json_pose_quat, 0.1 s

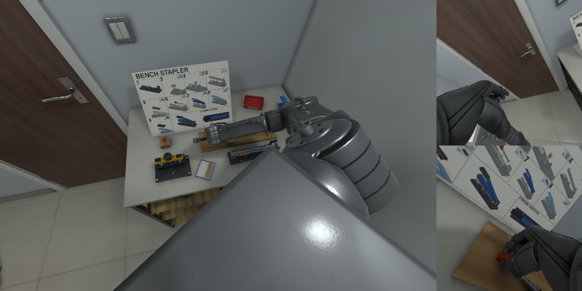R 457 -342 25, 0 0 -100, 74 -68 0, 9, tips 13 28 104, 20 50 105, 6 49 106, -8 33 53, -17 33 48. L 462 339 447, 0 0 -100, -100 0 0, 81, tips 13 10 103, 18 -89 104, 3 -90 105, -11 -90 102, -24 -88 86. Base. Camera 103 -46 720, 38 -36 -85, -68 -73 0
{"right": {"position": [0.457, -0.342, 0.025], "rotation": [0.002, -0.916, -0.402, 0.000], "gripper": 0.009, "thumb": [0.013, 0.028, 0.104], "index": [0.020, 0.050, 0.105], "middle": [0.006, 0.049, 0.106], "ring": [-0.008, 0.033, 0.053], "little": [-0.017, 0.033, 0.048]}, "left": {"position": [0.462, 0.339, 0.447], "rotation": [0.001, 0.707, -0.707, -0.001], "gripper": 0.081, "thumb": [0.013, 0.010, 0.103], "index": [0.018, -0.089, 0.104], "middle": [0.003, -0.090, 0.105], "ring": [-0.011, -0.090, 0.102], "little": [-0.024, -0.088, 0.086]}, "base": [0.000, 0.000, 0.000]}

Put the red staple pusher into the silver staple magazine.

{"right": {"position": [0.453, -0.344, 0.036], "rotation": [0.002, -0.915, -0.404, 0.000], "gripper": 0.000, "thumb": [0.014, 0.040, 0.101], "index": [0.019, 0.045, 0.103], "middle": [0.005, 0.042, 0.103], "ring": [-0.008, 0.033, 0.051], "little": [-0.017, 0.033, 0.046]}}
